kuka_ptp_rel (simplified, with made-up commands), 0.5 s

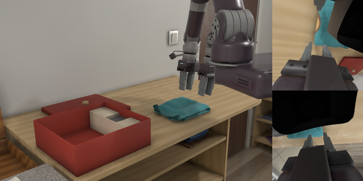R joints -43 40 19 105 34 10 -11, 335 100 85, 3 17 -98, 35 -92 -15, 39. L joints -12 34 38 81 -13 34 -134, 444 133 84, -6 14 -99, -36 92 16, 38. Torso joints 856. Base. Camera -723 779 456, 91 -32 -28, -33 -94 -2

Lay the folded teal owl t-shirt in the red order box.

R: PTP_REL {A1 0.98, A2 -1.15, A3 2.15, A4 -0.32, A5 5.87, A6 -0.39, A7 -6.69}
L: PTP_REL {A1 -0.86, A2 0.49, A3 -0.17, A4 -0.52, A5 -0.08, A6 0.46, A7 0.78}
